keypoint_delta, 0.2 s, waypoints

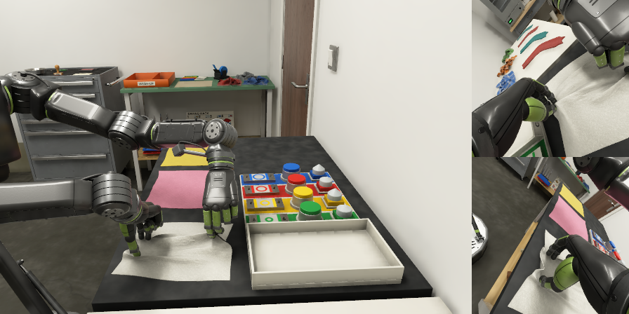R -229 478 639, 4 100 5, 4 -5 100, 45, tips 15 15 124, 23 76 125, 6 74 125, -10 41 65, -21 40 58. L -52 450 645, 6 100 -2, 7 2 100, 0, tips 18 -47 123, 24 -60 125, 6 -42 123, -11 -43 56, -22 -41 51. Base. Camera 494, -1 38 92, 100 2 0

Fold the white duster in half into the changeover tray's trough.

R500503508500498493500504484t500502500i500500500m500501500r500500500l500500500 L500500500t498494497i499505498m499501499r500500500l500500500 B500500500
